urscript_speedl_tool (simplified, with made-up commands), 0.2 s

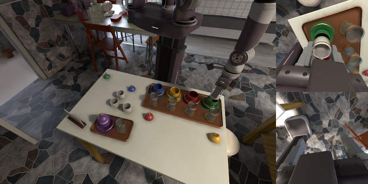R -382 334 1054, 0 100 0, -69 0 72, 94. L 403 520 452, -1 100 1, -73 0 -68, 47. Base. Camera 1433, -3 74 67, 100 4 0

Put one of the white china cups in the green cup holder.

right: speedl(in_tool([0.000, 0.000, 0.000, 0.00, 0.00, 0.00]), a=5)
right: rq_move(0)
left: speedl(in_tool([0.001, 0.002, 0.065, 0.00, 0.00, 0.00]), a=5)
left: rq_move(153)
set_base([0.000, 0.000, 0.00])
